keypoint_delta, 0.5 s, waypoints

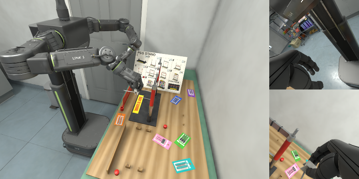R 22 383 511, 22 98 -1, 94 -21 -27, 9, tips 13 27 105, 19 50 105, 6 49 105, -9 36 47, -18 35 43. L -82 494 964, -8 100 -5, 87 9 49, 21, tips 12 -23 105, 20 -57 106, 5 -57 105, -8 -34 55, -18 -33 50. Base. Camera 706, 2 60 80, 100 -4 0

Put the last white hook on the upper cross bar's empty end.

R550453605547490481528487487t501516494i499494498m498490495r500500500l500500500 L500500500496500498504500502t500500500i500500500m500501500r500500500l500500500 B500500500
